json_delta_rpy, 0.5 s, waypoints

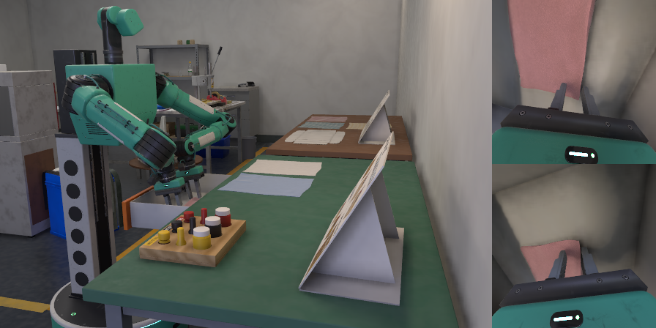R 317 -68 693, 21 0 -98, -98 0 -21, 30. L 314 129 695, 21 -1 -98, -98 2 -21, 30. Base. Camera 1061 -1606 1250, -28 93 -22, 96 28 -2

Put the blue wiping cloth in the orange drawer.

{"right": {"position": {"x": 0.1, "y": 0.4, "z": 3.5}, "grip": 0.34}, "left": {"position": {"x": 0.1, "y": 0.7, "z": 3.0}, "rotation": {"roll": -0.2, "pitch": -0.1, "yaw": 0.0}, "grip": 0.35}, "base": {"forward": -0.1, "left": 0.0, "turn_left": 0.0}}
